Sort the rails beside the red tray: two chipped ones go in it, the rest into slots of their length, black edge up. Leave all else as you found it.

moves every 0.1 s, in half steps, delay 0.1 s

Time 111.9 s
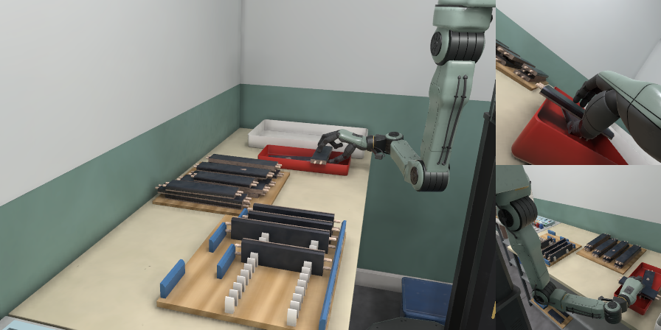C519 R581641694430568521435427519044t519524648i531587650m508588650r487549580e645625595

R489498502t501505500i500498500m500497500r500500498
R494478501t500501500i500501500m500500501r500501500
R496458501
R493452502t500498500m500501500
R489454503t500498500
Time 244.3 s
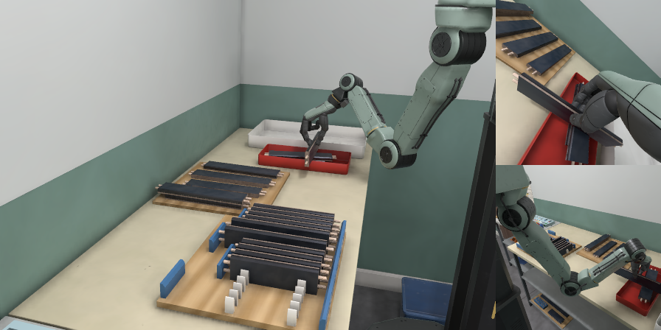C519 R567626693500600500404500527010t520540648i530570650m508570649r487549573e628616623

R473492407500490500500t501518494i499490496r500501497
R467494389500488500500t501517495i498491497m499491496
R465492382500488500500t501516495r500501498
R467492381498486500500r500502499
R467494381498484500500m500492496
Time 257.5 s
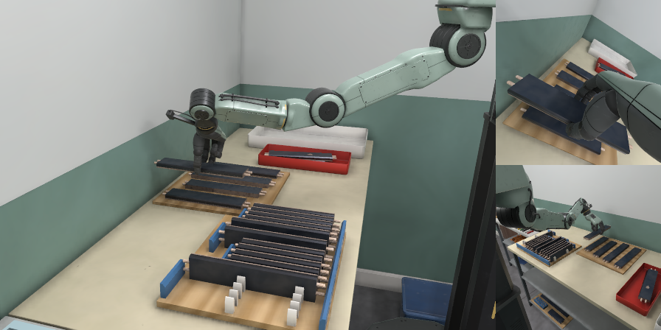C519 R466621599485599505531499595055t519518649i530592650m508592650r486552567e554568575

hold
R508498508500496500500
R519502517500492500500
R529504524500488500500
R536504529500486500500
R539504532500484500500
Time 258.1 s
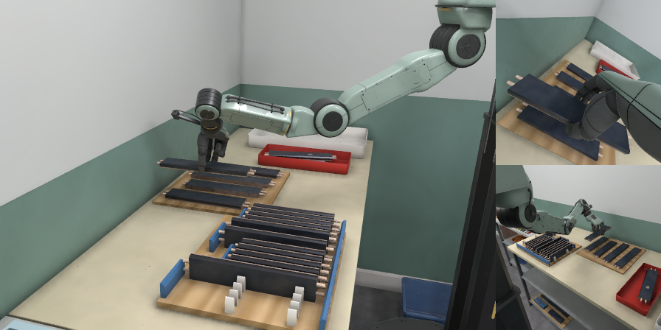C519 R470622602485599505526499597055t519518649i530592650m508592650r486552567e559577577

R544504538500482500500
R551504543500480500500
R553504546500478500500
R558504551500476500500
R566506557500474500500
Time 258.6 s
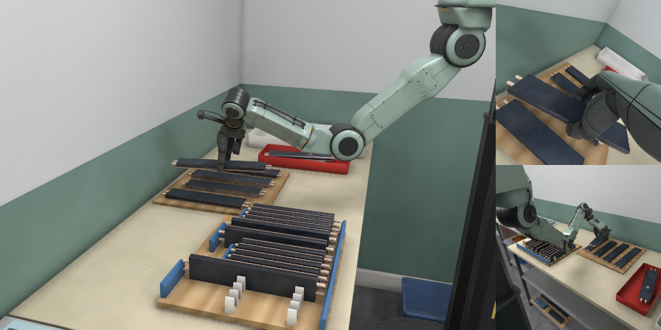C519 R482623613484599501507500600055t519518649i530592650m508592650r486552567e575596583

R573508563502470500500
R581508571502466500500
R586508577500464500500
R590508579500464498500
R590508578500464498500
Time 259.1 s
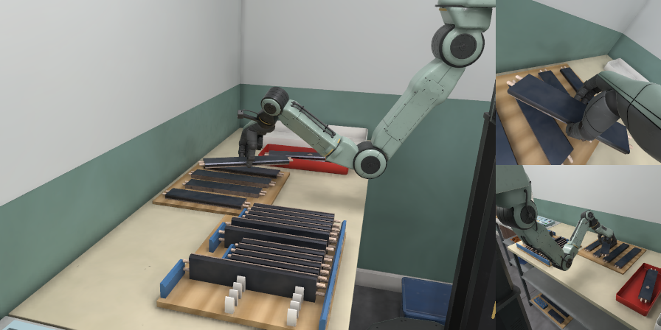C519 R504625631484599496476500597055t519518649i530592650m508592650r486552567e598613593

R589506575500464500500
R587506575500464500500
R583506574502466500500
R580506571502468500500
R578504568500468498500
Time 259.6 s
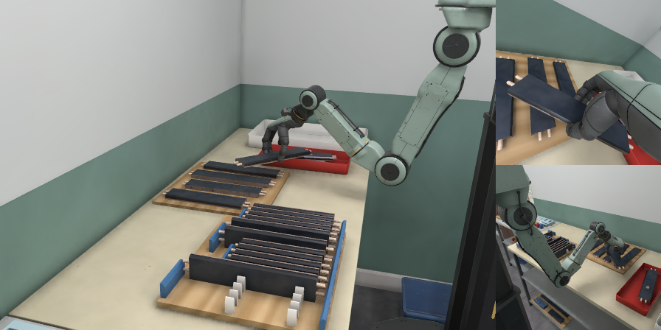C519 R528628652486599491444499583055t519518649i530592650m508592650r486552567e619621600

R579504566500468498500
R580504569500468500500
R580504571500466500500
R581504571500466498500
R585508574500464498500
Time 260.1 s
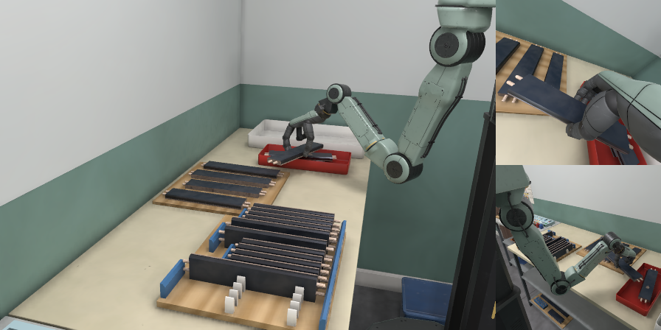C519 R548629669489599488423499564055t519518649i530592650m508592650r486552567e628621607

R585508574500464500500
R577510566500468500500
R563514554500474498500
R546518540500482498500
R529522526500488498500
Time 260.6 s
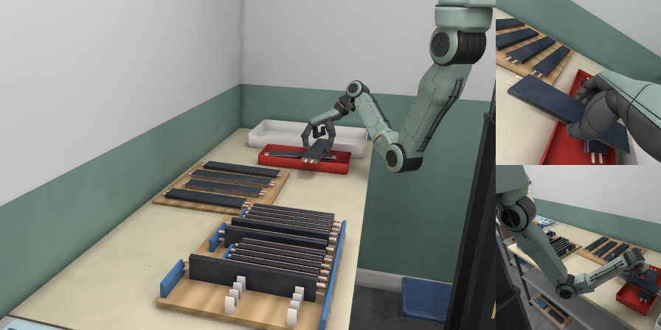C519 R572632689494599485406499533055t519518649i530592650m508592650r486552567e632618621

R514522512
R503522503
R500516500
R500508498
R500502500502498500500
